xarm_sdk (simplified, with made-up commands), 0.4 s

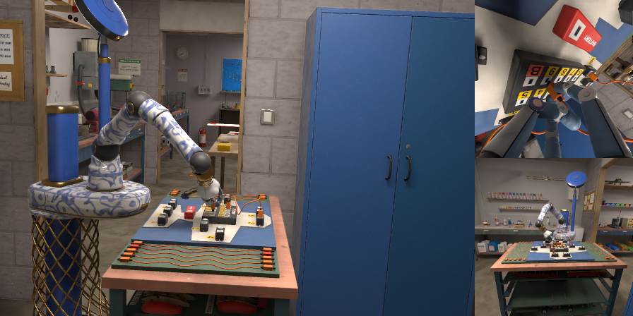R 548 7 97, -8 66 -75, -21 73 66, 22, tips 0 28 102, 12 2 147, -15 3 149. Base. Camera 1235 -1592 555, -34 93 -15, 93 35 4
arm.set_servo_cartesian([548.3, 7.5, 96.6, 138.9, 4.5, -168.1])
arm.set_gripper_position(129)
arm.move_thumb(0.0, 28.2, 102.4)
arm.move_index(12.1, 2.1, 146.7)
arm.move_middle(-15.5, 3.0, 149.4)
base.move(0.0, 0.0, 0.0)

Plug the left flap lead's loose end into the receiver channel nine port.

arm.set_servo_cartesian([548.1, 6.7, 85.2, 139.5, 4.8, -168.3])
arm.set_gripper_position(41)
arm.move_thumb(0.0, 28.4, 101.7)
arm.move_index(0.0, 1.0, 141.6)
arm.move_middle(-2.1, 1.0, 143.9)
base.move(0.0, -0.1, 0.0)
